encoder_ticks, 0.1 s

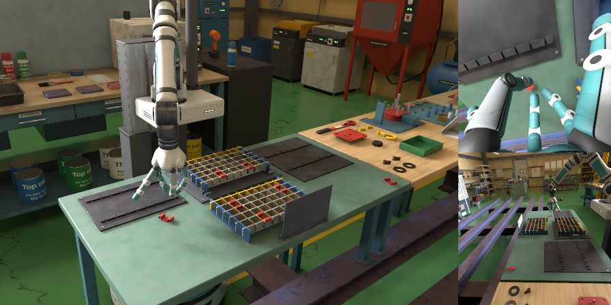R joints 29 31 106 1 43 -48, 516 -247 82, 0 1 -100, 94 33 0, 22, tips 0 -19 147, 112 -37 129, 11 16 147, -11 15 147, -111 -36 131. Torso joints 721. Base. Camera 1483 -751 703, -73 55 -41, 59 81 3
2374,2402,3255,2054,2539,1499,22,0,-19,147,112,-37,129,11,16,147,-11,15,147,-111,-36,131,721,0,0,2048

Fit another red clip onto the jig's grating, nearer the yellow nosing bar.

2403,2454,3197,2053,2540,1454,22,0,-19,147,112,-36,130,11,16,147,-11,15,147,-113,-37,130,721,0,0,2048
